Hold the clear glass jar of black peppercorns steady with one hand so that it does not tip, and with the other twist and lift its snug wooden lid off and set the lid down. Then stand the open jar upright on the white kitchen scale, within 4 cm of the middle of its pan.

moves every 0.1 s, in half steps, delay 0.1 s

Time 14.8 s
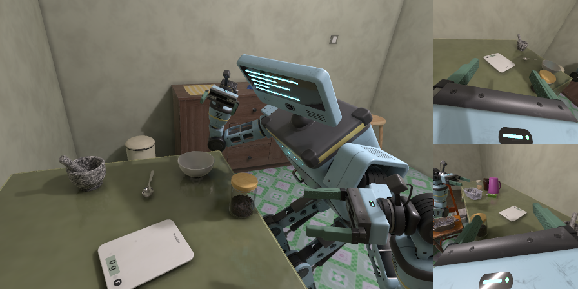C527 R501574472478508403407470519110e504644545 L547587348405516525526502597110e618653337

hold
R500496500 L500496500
R502488501e504484518 L502488501e510486500
R503478500e509472530 L502478501e519476502
R504468501e513462528 L502468501e520466503
R502462501e513456525 L501460498e519458502
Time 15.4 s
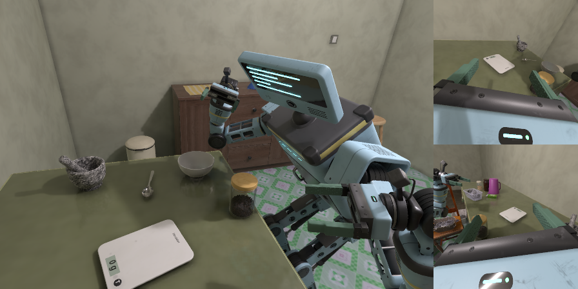C527 R501570472478508403407470519110e505641548 L548584349405516525526502597110e620650337

R500454500e510446523 L501452498500500500500e518450499
R500446500e507440521 L502446501e516442495
R500446500499500502500e506442515 L500448500e515444497
R500452500e507448513 L500452500e512450497
R500460500e509454512 L500458500e510458500
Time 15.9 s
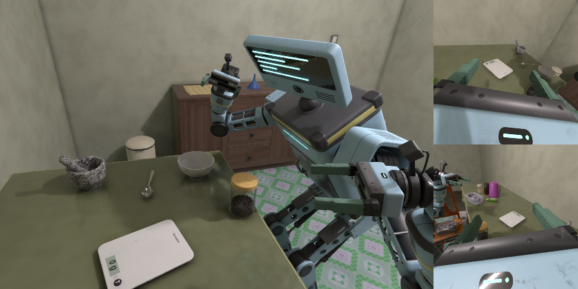C527 R502557472477507403407469519110e507626554 L548570348405516525526502597110e624636336

R500460500e507456511 L500460500e509460502
R500458500e505454509 L500458500e507458501
R500458500e507454508 L500458500e507458501
R500460500e507456508 L498460499e507458501
R499460502e507456508 L498460499e507460501
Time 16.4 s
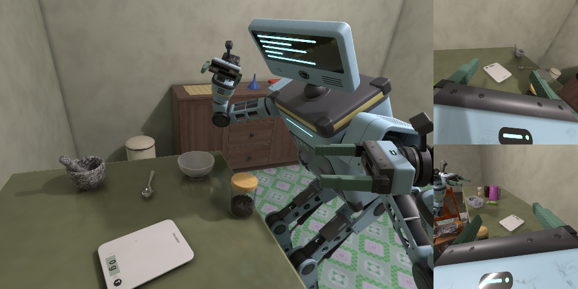C527 R502546472478507403407469519110e509614556 L548559349405516525526502597110e626623336

R499458502e505454509 L500458500e507458501
R500456500e505452509 L502456501499500502500e507456501
R500458500e507454508 L500458500e507458501
R500460500e507456508 L500460500e507458501
R500460500e507456508 L500460500e506458499
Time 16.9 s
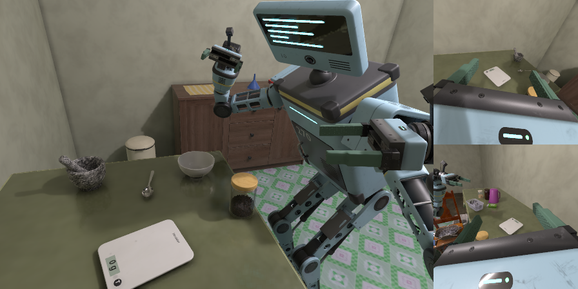C527 R502534472477507403407469519110e511602559 L548548348404516525526503597110e628612336

R500460500e507456508 L500460500e504458501
R500458500e508454509 L500458500e506456502
R500456500e510452510 L500456500e509454502
R500458500e510452510 L500456500e509454502
R500460500e511452511 L500458500e509456502
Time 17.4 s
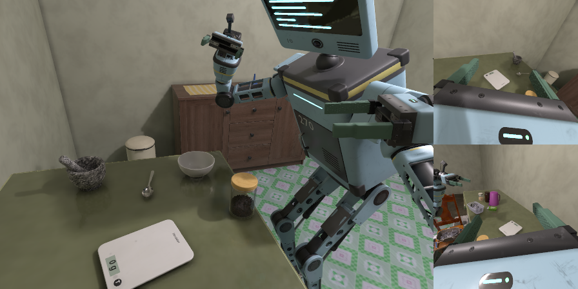C527 R502523472477507403407469519110e513589561 L548536349404516525526503597110e630600336

R498466499e516458512 L498466499e509462505
R498476499e522464514 L498476499501500498500e510470510
R497488500501500498500e517476514 L497488500e508480509
R497498500e508488509 L497498500e508490503
Re502498504
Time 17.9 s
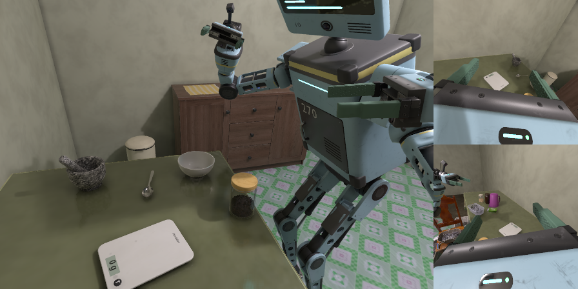C527 R501517472478508403407470519110e517579565 L547530348405516525526502597110e632590338

hold
hold
R500498500
R501500498 L500500503
R506512492501500498500 L498512509500502500500
R512528484504502495500 L495528519500504497500
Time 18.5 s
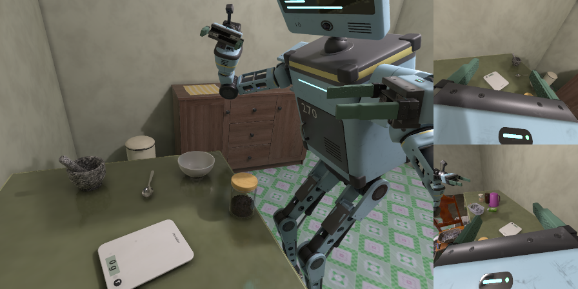C527 R501517472478508403407470519110e518579565 L547530349405516525526502597110e633590338

R522552472508504493500 L493552535498508496500
R531572461510504490500 L489572550496514495500
R534588453514504488500 L487586559496518492500
R537594450515506487500 L488590561496520492500
R537596450517508485500 L486592563495522491500
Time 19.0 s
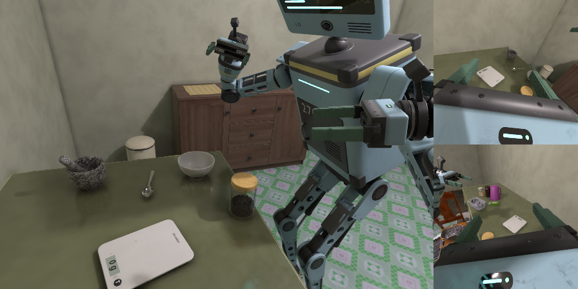C527 R507533463475517405405475520110e519584563 L545546359408521534535503593110e633601345

R537596450518508484500 L488594564495524491500
R537596450519508485500 L488596564493524489500
R537596450521508483500 L488596564494524488500
R534596450521508483500 L488592561496526489500
R534596450521508483500 L488594561496526489500e501526528
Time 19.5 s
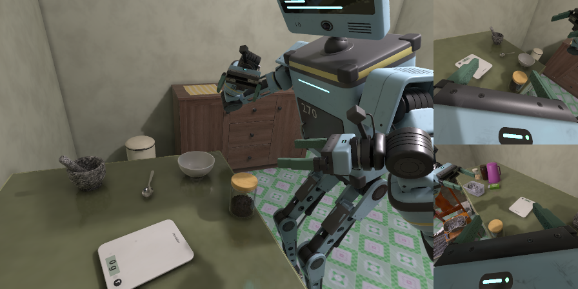C527 R516559450472536411404486524110e520593553 L541571377420531551555504584110e637611355

R532598449521508483500 L485596562493524489500
R529596449518508484500 L486594560493522489500
R529596449517508485500 L486594560495522491500
R527596450517506485500 L486592557496520492500
R520588452514504488500 L482584552496516492500
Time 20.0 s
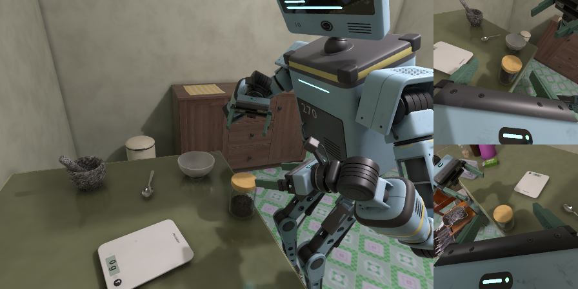C527 R525585436473555421405496530110e524603538 L537597393436541566572502569110e637617361

R513576457510504490500 L483572545495512494500e484518523
R505554468508504493500 L487552530498508496500
R500534480505502496500 L491534518500506497500
R500516490 L495516509
hold
